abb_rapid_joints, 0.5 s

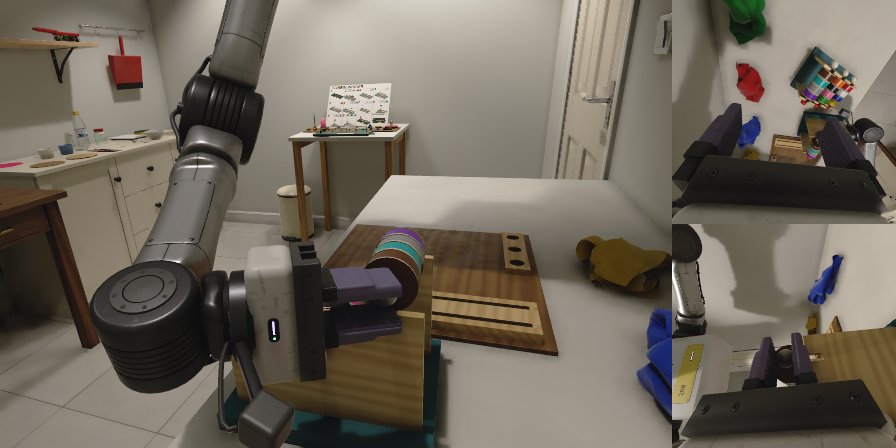R joints 16 16 -33 68 110 -94 160, 371 -60 180, -47 88 -3, 8 1 -100, 20. L joints 56 15 -41 79 45 -115 39, 606 136 401, 0 0 -100, 0 -100 0, 94. Torso joints 586. Base. Camera 654 6 356, -88 -31 -35, -32 95 -6
T_ROB_R: MoveAbsJ [16.0,16.1,-32.9,67.7,109.7,-94.2,159.8], vmax, fine, tool0;
T_ROB_R: g_MoveTo 20.4;
T_ROB_L: MoveAbsJ [55.6,14.7,-40.5,79.5,45.5,-115.1,39.1], vmax, fine, tool0;
T_ROB_L: g_MoveTo 94.0;
Set_torso [586.2];
Set_base [0.0,0.0,0.0];

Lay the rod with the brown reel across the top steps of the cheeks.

T_ROB_R: MoveAbsJ [16.9,14.6,-33.4,61.8,110.3,-95.7,158.8], vmax, fine, tool0;
T_ROB_R: g_MoveTo 0.4;
